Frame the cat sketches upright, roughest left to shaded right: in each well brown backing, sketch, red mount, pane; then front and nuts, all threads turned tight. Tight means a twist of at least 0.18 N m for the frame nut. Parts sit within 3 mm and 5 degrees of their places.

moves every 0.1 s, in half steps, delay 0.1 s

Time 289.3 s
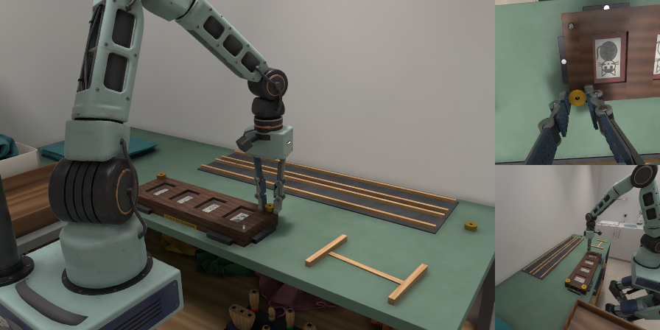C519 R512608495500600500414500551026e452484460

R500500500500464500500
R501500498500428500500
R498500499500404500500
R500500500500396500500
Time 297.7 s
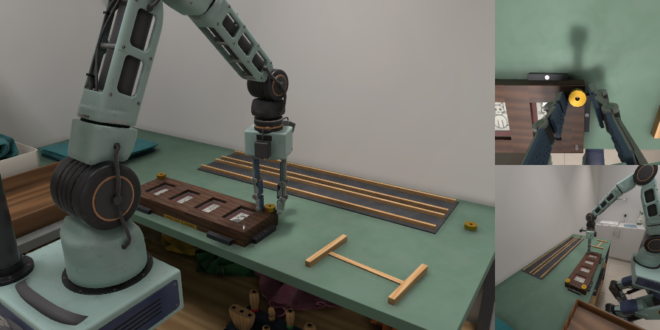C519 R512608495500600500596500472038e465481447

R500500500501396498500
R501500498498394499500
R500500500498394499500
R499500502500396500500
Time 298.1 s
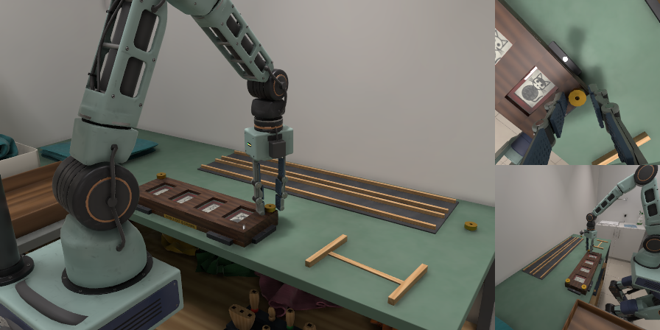C519 R512608495500600500587500550038e467481445

R500500500500396500500
R500500500501396498500
R500500500501394498500
R498500499498396499500
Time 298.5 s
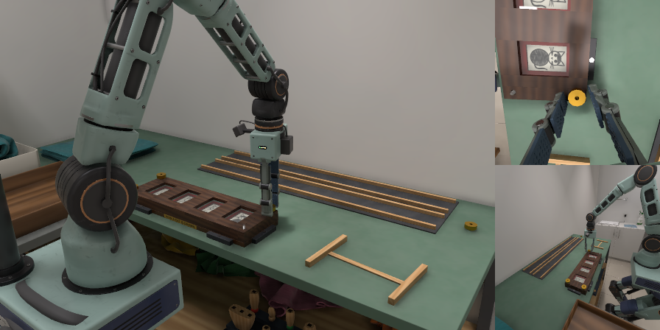C519 R512608495500600500524500597038e470482442

R500500500498398499479
R500500500500418500500
R501500498500442500500
R500500500500470500500
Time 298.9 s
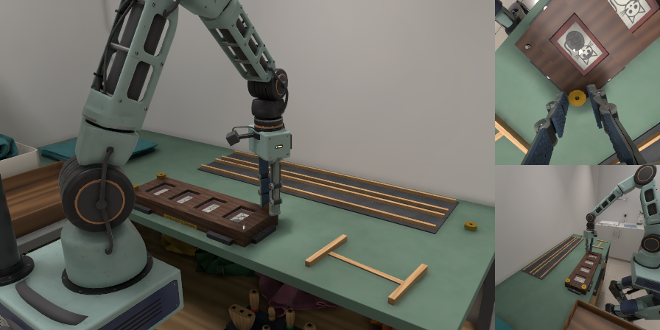C519 R512608495500600500453500589029e473482440

R500500500
hold
hold
R500500500500500500490
hold
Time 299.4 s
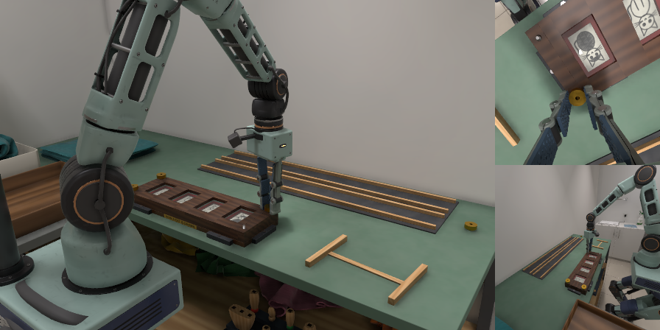C519 R512608495500600500442500581024e473482439

hold
R500500500500546500500
R500500500502590501500
R500500500502606501500
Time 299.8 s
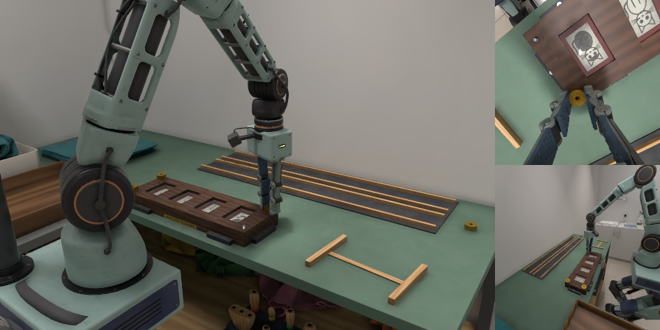C519 R512608495500600500454500589024e473482440

R500500500502606501500
R500500500502606501500
R500500500502608501500
R500500500502606501500
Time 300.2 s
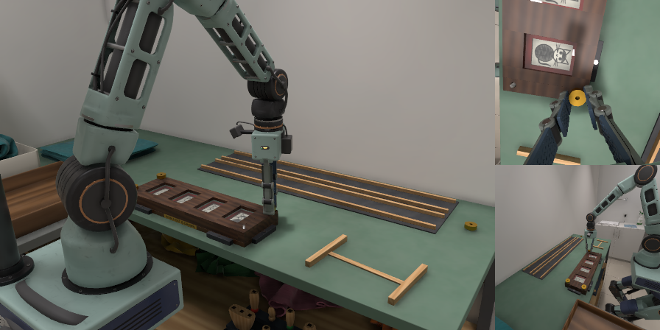C519 R512608495500600500522500598024e469482442

R500500500502608501500
R500500500502608501500
R500500500499606502500
R500500500499606502500
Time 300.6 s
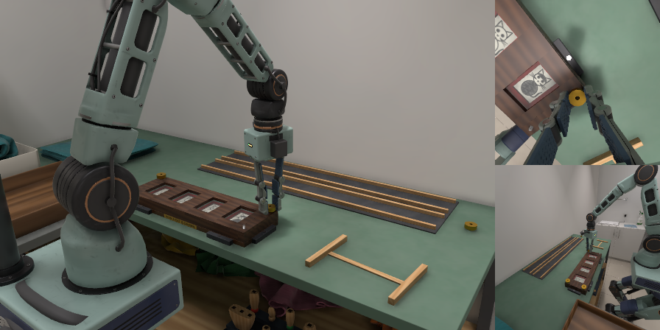C519 R512608495500600500586500551024e467481445

R500500500502606501500
R500500500502606501500
R500500500501606503500
R500500500501608503500
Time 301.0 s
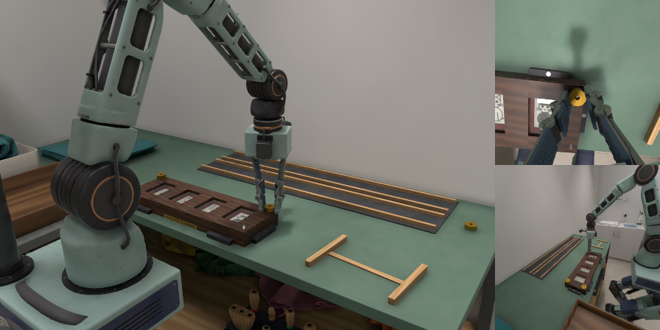C519 R512608495501600500593500463024e464481447

R500500500502606501500
R500500500500606500500
R500500500502606501500
R500500500502608501500
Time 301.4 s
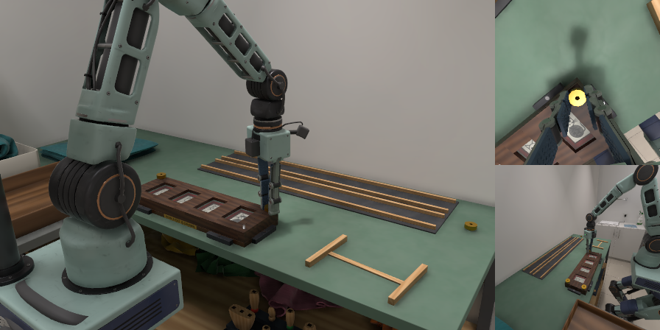C519 R512608495501600500538500407024e462481450

R500500500501608503500
R500500500501606503500
R500500500500604500500
R500500500500590500500
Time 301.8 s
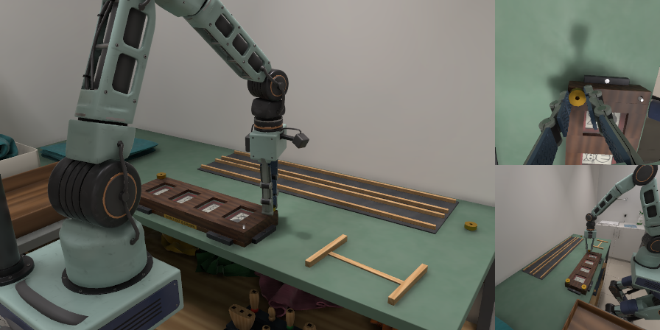C519 R512608495500600500458500409024e459482452

R500500500500576500500
R500500500500568500500e485504515
R502502501501498498490
R500506500501498498490
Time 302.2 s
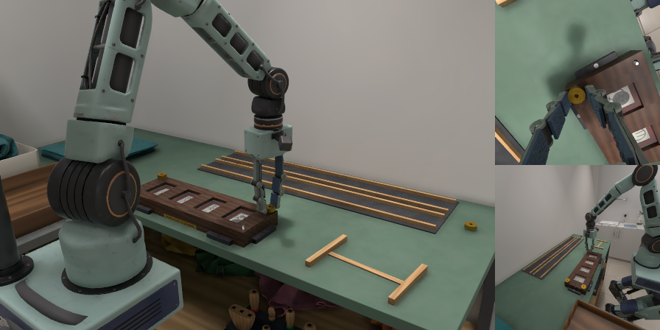C519 R511607495499600499422498438031e458482454

R500504500501498498490
R500500500
hold
R500500500500500500500
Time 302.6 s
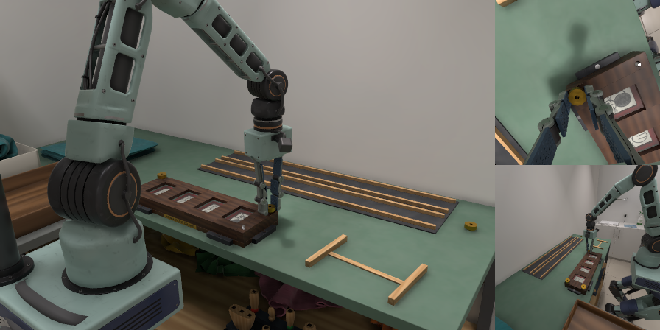C519 R511608495500600499422499437026e458482454

R500500500500512500500
R500500500500530500500
R500500500500540500500
R500500500500540500500
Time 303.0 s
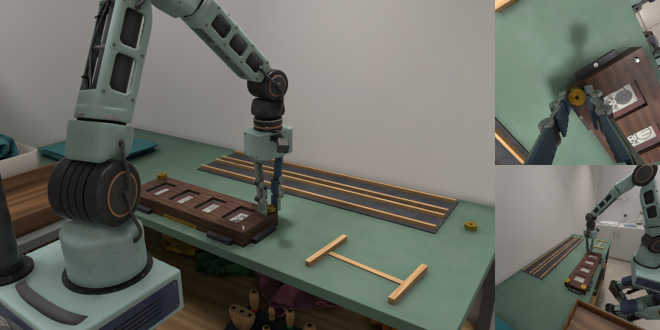C519 R511608495500600499416499446026e457482455

R500500500500540500500
R500500500502542501500
R498500499502542501500
R498500499500540500500
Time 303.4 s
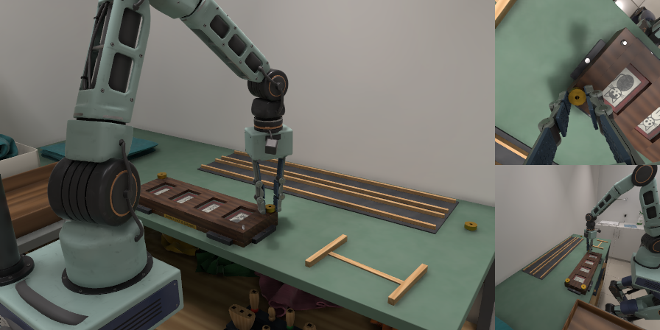C519 R511608495499600500403499475026e456482456

R498500499500540500500
R497500501500542500500
R497500501500542500500
R497500501499540502500
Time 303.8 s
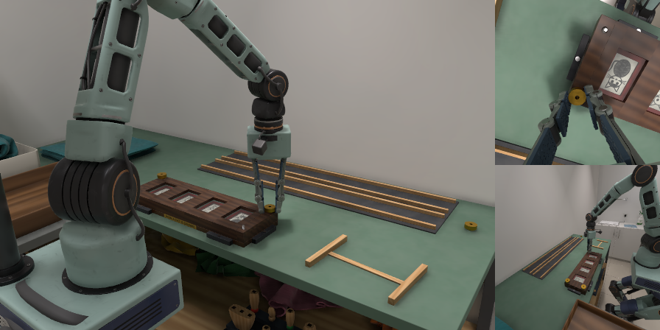C519 R512608495500600500400500506026e455483457

R497500501499540502500
R497500501500540500500
R496500500500540500500
R496500500500540500500
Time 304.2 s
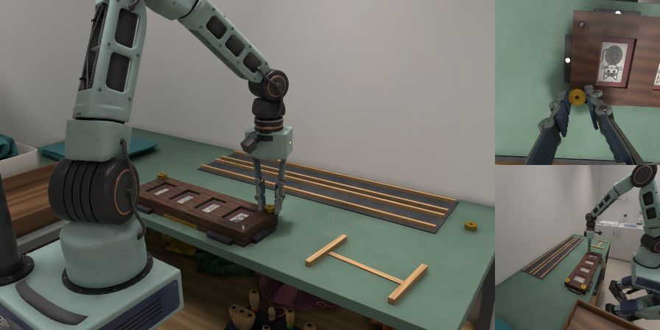C519 R512608495500600500407500537026e453483459

R496500500500540500500
R496500500500540500500
R496500500499528502500
R496500500499512502500
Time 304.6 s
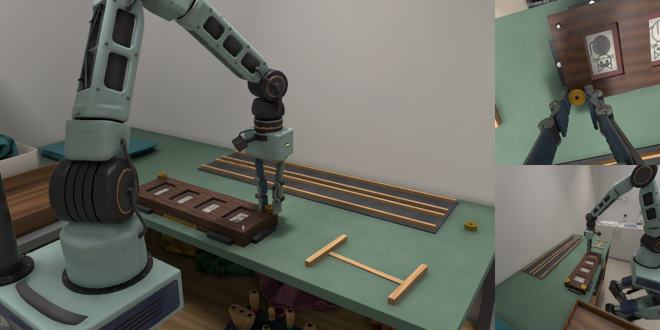C519 R512608495500600500423500563026e452484460

hold
hold
R497500501502482501512
R498498499500462500500
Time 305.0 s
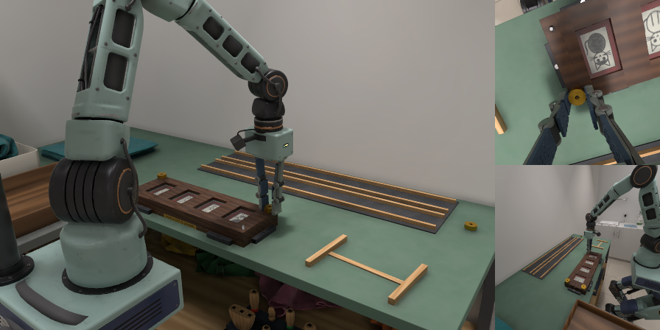C519 R512608495500600500426500568026e452484461

R499498497500434500500
R501498498500410500500
R503498499500398500500
R501500503500398500500
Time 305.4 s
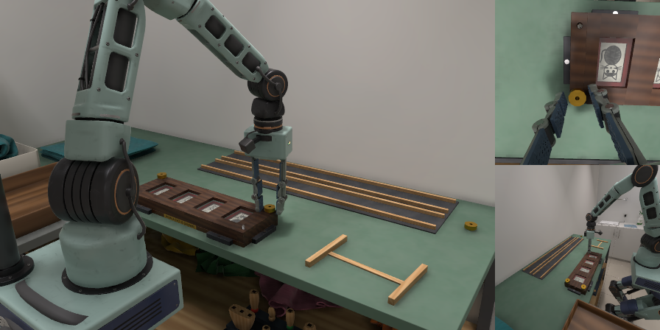C519 R511608495500600500404500527038e454483458

R500500500498398499500
R500500500498396499500
R500500500500396500500
R500500500500396500500
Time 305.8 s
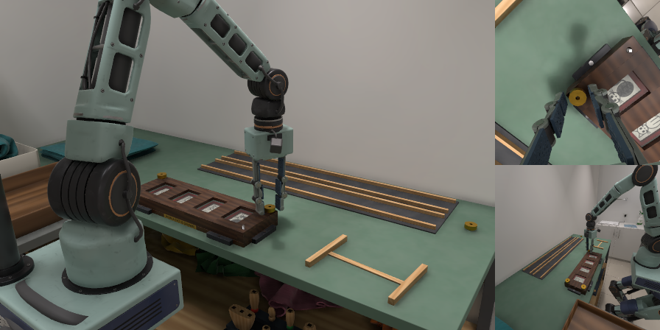C519 R512608495500600499413499451038e457482455

R500500500500396500500
R500500500500398500500
R500500500500396500500
R500500500500396500500
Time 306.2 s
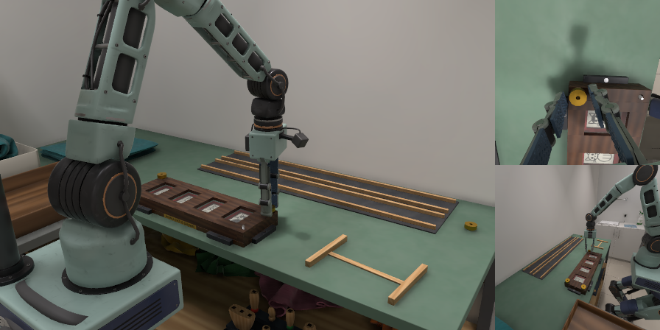C519 R512608495500600499474499403038e460482452

R500500500500398500500
R500500500500398500500
R500500500499398497500
R500500500501400498479
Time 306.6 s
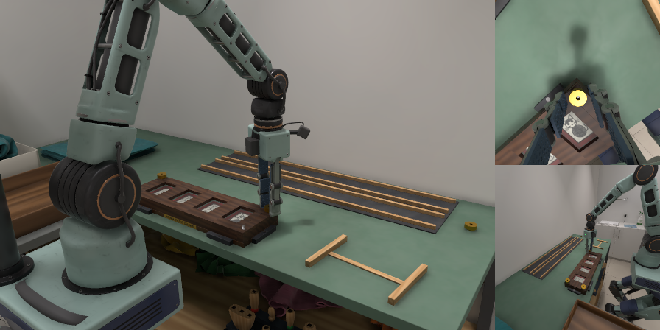C519 R512608495500600500550500413038e462481449

R500500500500418500500
R500500500500442500500
R500500500500470500500
R500500500500490500500
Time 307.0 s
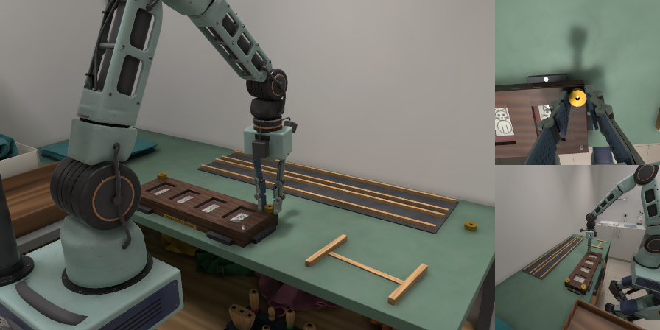C519 R512608495500600500591500458026e464481447

hold
hold
R500500500500530500500
R500500500500558500500
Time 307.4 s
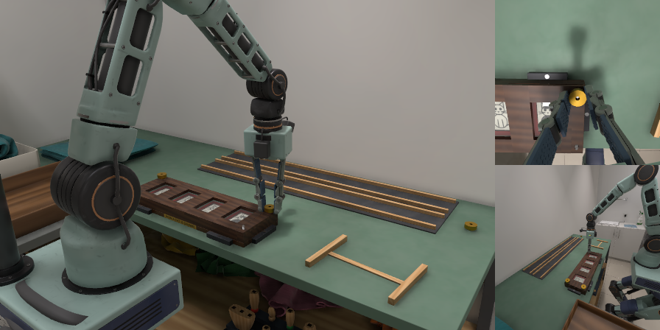C519 R512608495500600500593500463026e464481447

R500500500500568500500
R500500500500568500500
R500500500500568500500
R500500500500568500500
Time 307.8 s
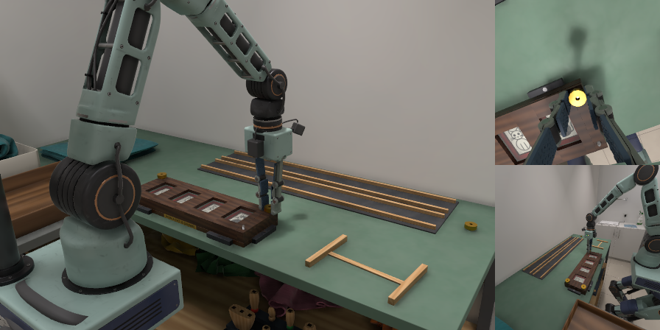C519 R512608495501600500565499424026e463481448

R500500500502568501500
R500500500502568501500
R500498500500570500500
R500498500499566502500
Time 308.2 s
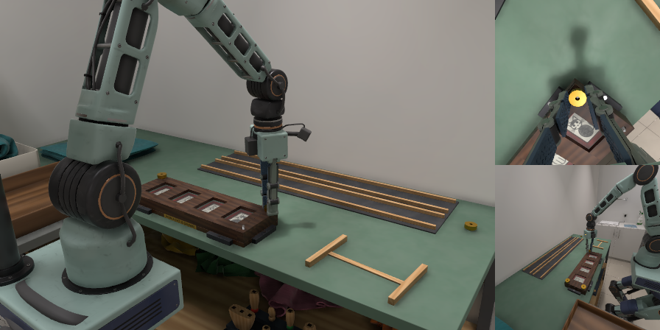C519 R512608495500600500519500402026e461481450

R499498502500548500500
R499498502500532500490
R499498502502524501500
R500500500500498500500
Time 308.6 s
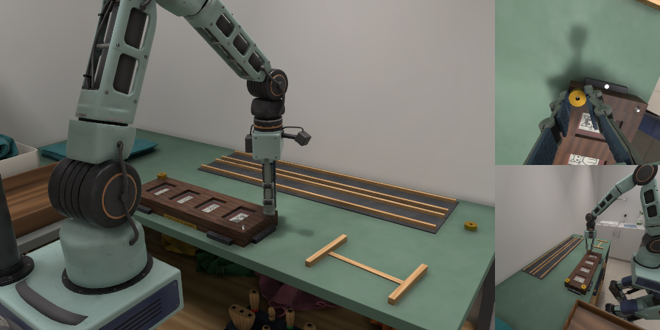C519 R512608495500600499482499402024e460482452

hold
hold
R500500500500498500500
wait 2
R500500500500510500500
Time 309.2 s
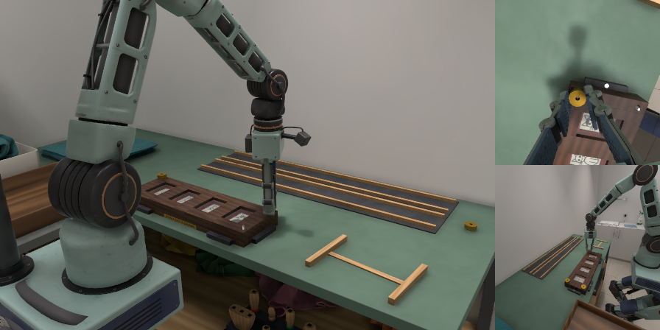C519 R512608495500600499482499402024e460482452

R500500500500524500500
R500500500500522500500
R500500500500512500500
hold
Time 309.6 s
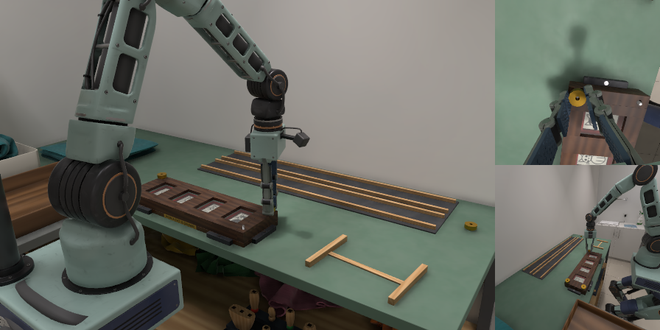C519 R512608495500600499472499404024e460482452

hold
R500500500500502500520
hold
hold
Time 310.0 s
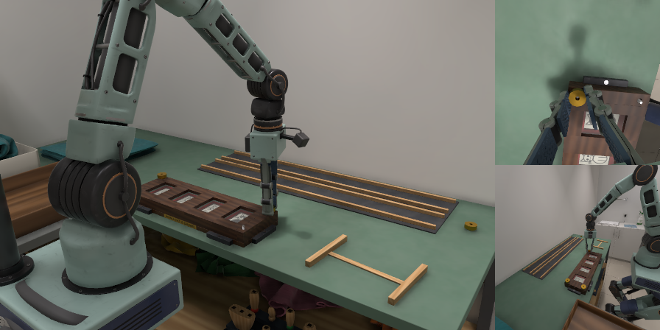C519 R512608495500600499470499405026e460482452

hold
hold
hold
R500494500
R502474501
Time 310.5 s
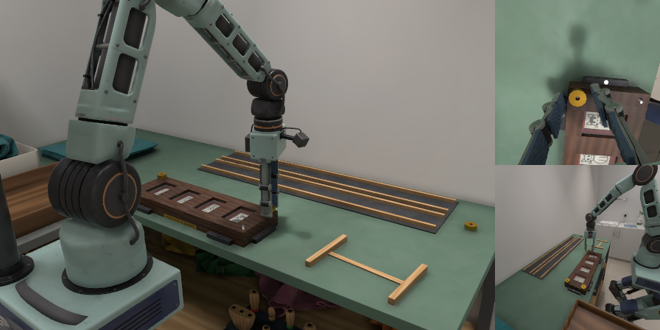C519 R512608495500600499470499405045e460482452

R513458499
R546458493499494497500
R580468490500490496500
R600484490498488495500
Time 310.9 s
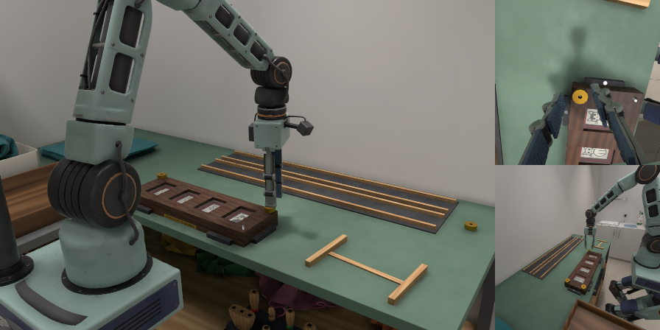C519 R516601494501600498471499404045e459481450

R604494489499486493500
R604500489499484491500
R607500488499484491500
R607500488498482488500
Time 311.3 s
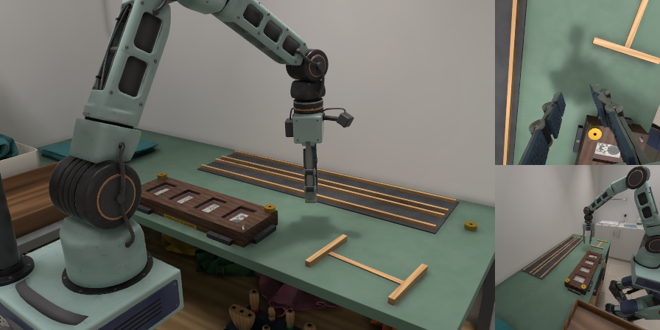C519 R538599492505600498482499402045e469485454

R607500488498480488500
R607500488500480489500
R606502490501480487500
R604500489501480487500
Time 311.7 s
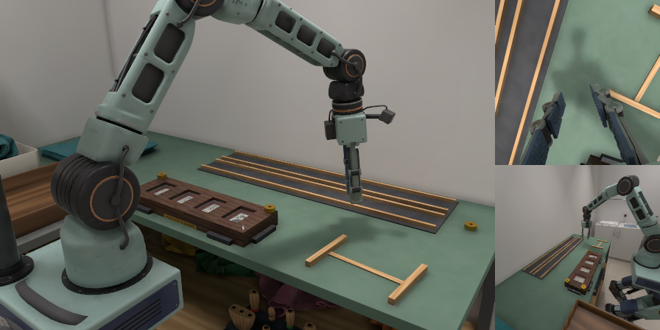C519 R562599489512599498496499400045e481492457

R604498489501480487500
R606500490503480488500
R606500490503480488500
R607500488503482488500
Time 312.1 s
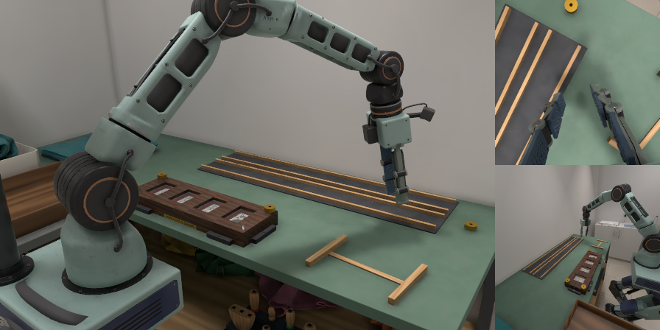C519 R585599487520598502511499401045e493501457

R606498490502482490500
R606500490504484491500
R603508491504486491500
R593526489503488493500
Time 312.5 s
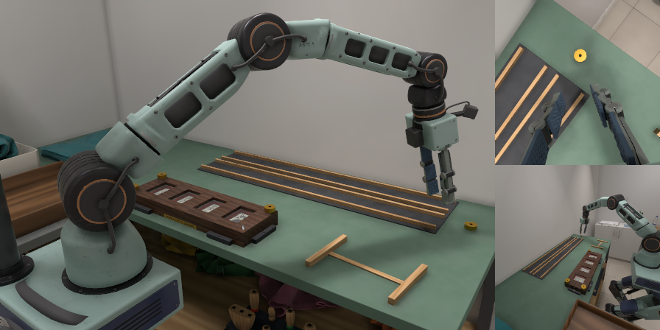C519 R608599484525597506525500403045e508515454

R575540492503490493500
R543544496502494494500
R516536502
R505518504
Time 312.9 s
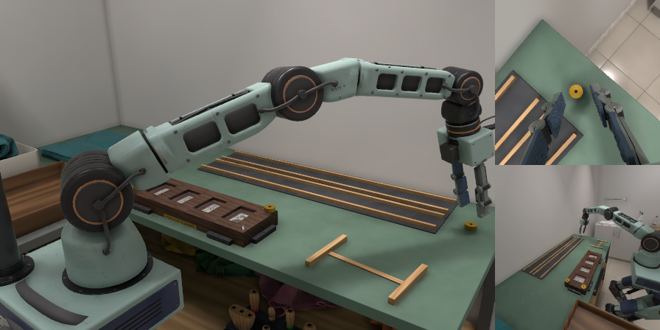C519 R624606482528595510532500405045e520535450

hold
hold
hold
R501520507
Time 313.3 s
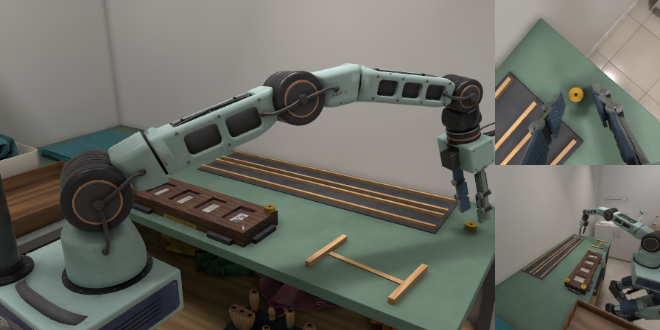C519 R624609482529595510532500405045e520536451

R502536510
R503538508
R501524503
R499514502
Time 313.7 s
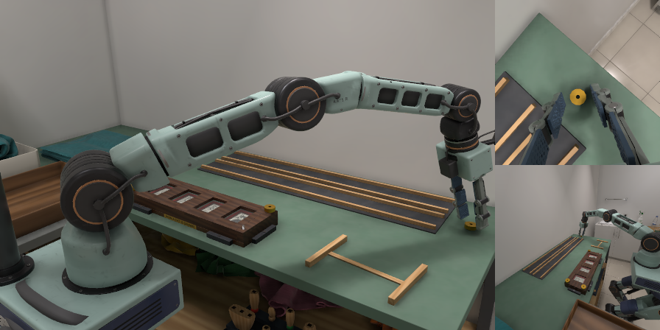C519 R625615484529595510532500405045e521539451

R500508500500500500473
hold
hold
hold
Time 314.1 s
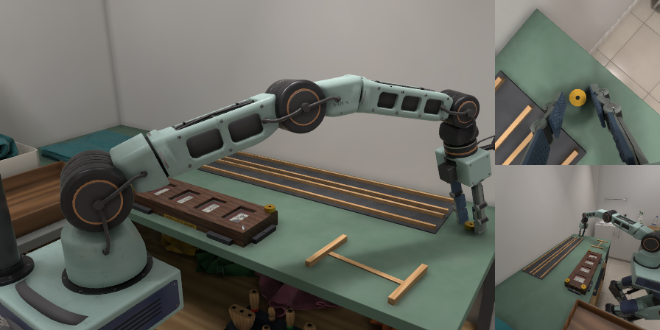C519 R625617484529595510532500405041e521540452

hold
hold
R499496502
R499478502
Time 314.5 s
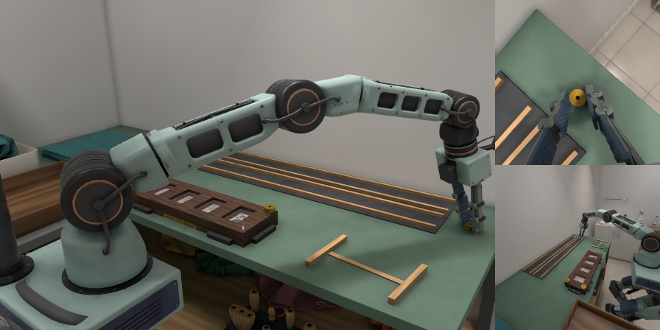C519 R625617484529595510532500405026e521540451

R497454501500498500500
R486426498500492500500
R469414496500484500500
R444428494500476500500
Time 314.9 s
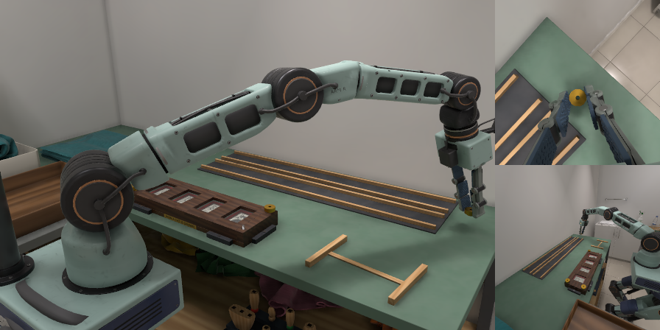C519 R623605484529595511536500407026e520534451

R422458494500474500500
R405478495500470500500
R393492492497464501500
R389502490497460503500
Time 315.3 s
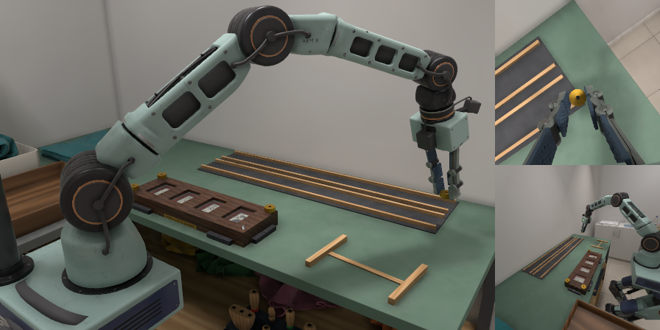C519 R605596483527595518555500417026e507509446

R389504490498458504500
R388502492498454504500
R389502490499454502500
R389502490499452502500
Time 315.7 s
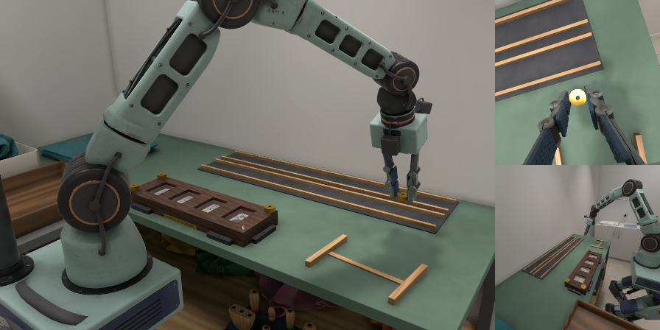C519 R581596481520595525580499439026e493493437

R389502490498452504500
R389502490498450504500
R389502490498450504500
R390502489499452502500
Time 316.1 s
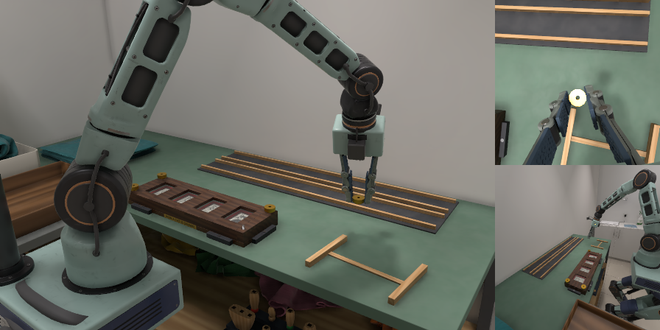C519 R556596479510595530596499472026e482485429

R389502490499454502500
R389500490498456504500
R389500490498456504500
R389500490499460502500
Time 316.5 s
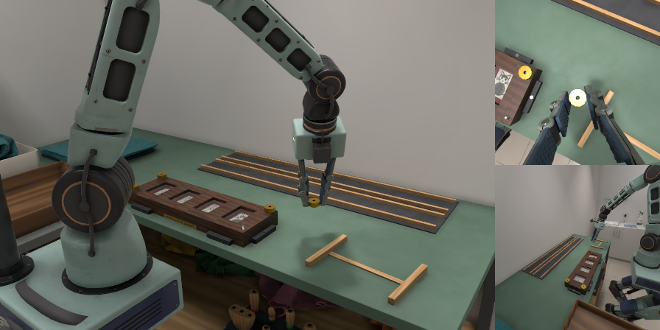C519 R531596477499595531600499507026e469479425

R389500490499464502500
R391502491498466504500
R395502491498470504500
R415504495501480503500
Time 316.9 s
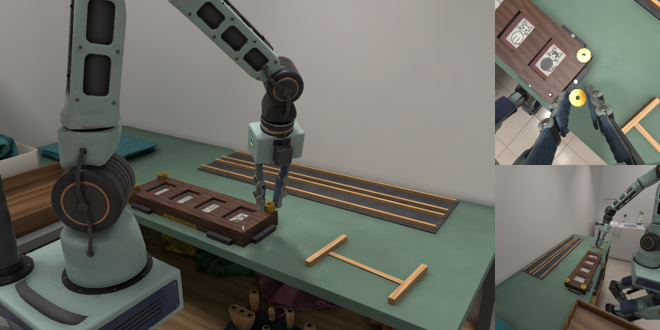C519 R507596475491595529594499533026e454475425

R441508497501488503500
R470508498499494502500
R490504498
hold
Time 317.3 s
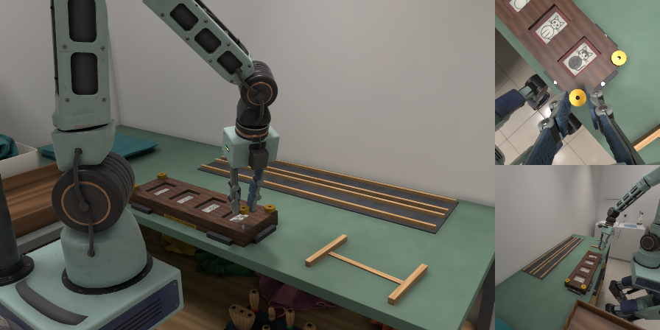C519 R496598474488595528591500541026e445474425

hold
R499512502
R499524502
R499528502
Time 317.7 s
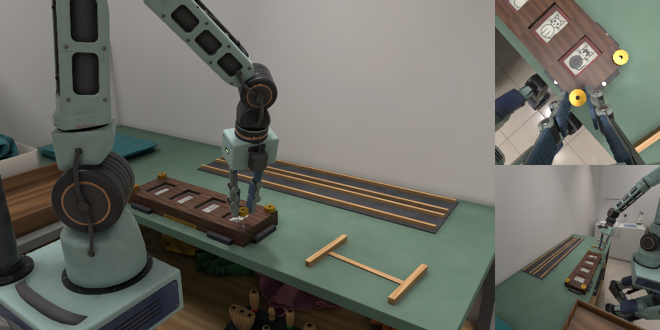C519 R496599474488595528591500541026e446474425

R500524500
R500520500
R500514500
R500508500
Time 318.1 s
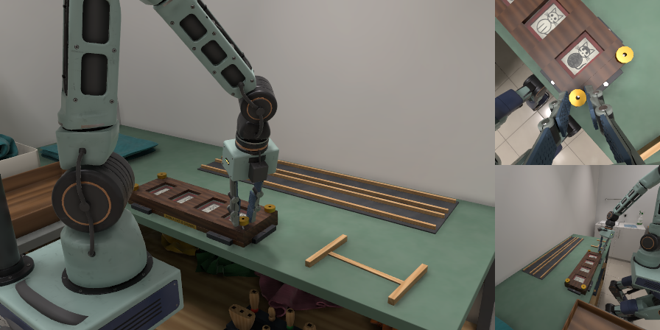C519 R496605474487595528591500541026e451475425

R500506500
R500504500
R500502500
hold
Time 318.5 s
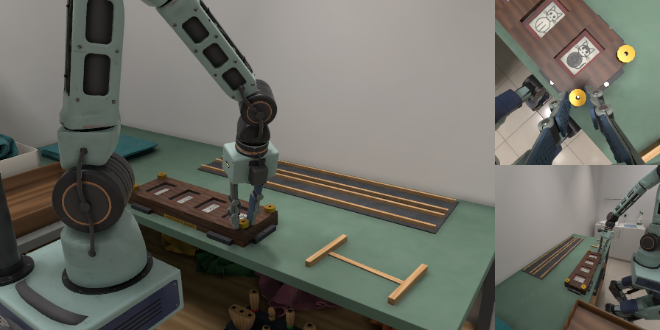C519 R496606475488595528591500541026e453475425

hold
R500502500
R500502500500500500518
hold
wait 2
